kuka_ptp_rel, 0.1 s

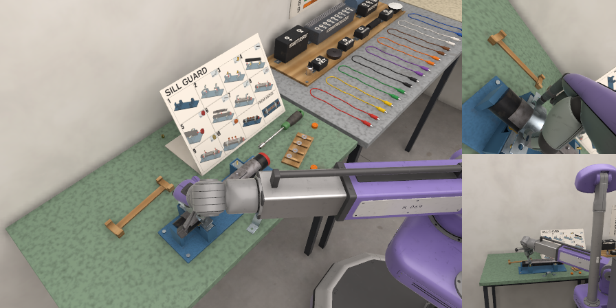R joints -48 96 156 -36 -81 48, 588 432 101, -1 -22 -97, 100 -6 1, 23, tips 15 17 122, 16 79 123, 7 32 71, -8 29 65, -17 31 56. Torso joints 585. Base. Camera 148 755 929, 45 -48 -75, -75 -66 -2

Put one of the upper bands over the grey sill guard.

PTP_REL {A1 0.96, A2 0.08, A3 -11.5, A4 2.35, A5 2.85, A6 1.08}
GRIP(8.7)
